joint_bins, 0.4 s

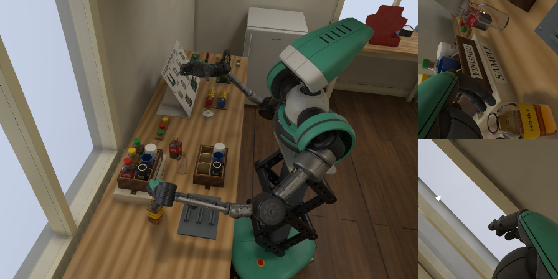R joints -1 25 31 128 -79 46 -147, 437 -260 385, 31 94 10, 89 -33 31, 96, tips 15 -12 123, 21 106 124, 4 106 125, -13 107 122, -28 104 102. L joints 54 31 -29 66 81 -81 -98, 617 213 112, 43 -8 -90, 18 98 0, 43, tips 15 -18 125, 24 -75 126, 6 -76 125, -10 -41 66, -21 -39 60. Torso joints 300. Base. Camera 542 948 1061, -11 -75 -66, -99 11 5

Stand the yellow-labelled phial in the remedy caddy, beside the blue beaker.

128 128 128 128 128 128 128 255 128 128 128 128 128 128 128 128 128 128 128 128 128 128 128 127 127 128 127 128 130 126 106 128 125 128 128 129 128 127 131 128 128 129 128 128 127 128 128 128 128 128
